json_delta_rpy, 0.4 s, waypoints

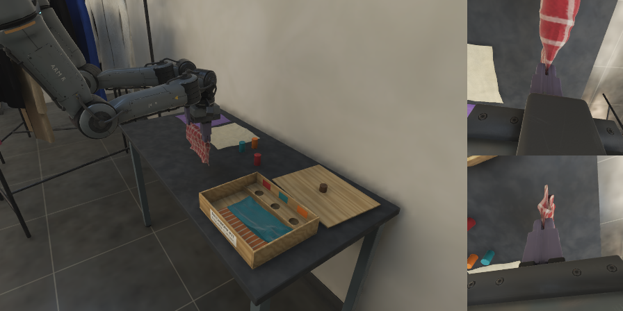R 505 -89 959, 0 0 -100, -100 0 0, 3. L 505 90 960, 1 0 -100, -100 0 -1, 2. Base. Camera 170 -965 1402, 40 78 -48, 89 -45 1

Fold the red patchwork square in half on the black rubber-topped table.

{"right": {"position": {"x": 0.1, "y": -0.6, "z": 0.1}, "rotation": {"roll": 0.1, "pitch": -0.1, "yaw": 0.0}, "grip": 0.05}, "left": {"position": {"x": 0.1, "y": -0.6, "z": -0.1}, "rotation": {"roll": 0.1, "pitch": 0.0, "yaw": 0.0}, "grip": 0.03}, "base": {"forward": -19.3, "left": -9.3, "turn_left": 6.0}}
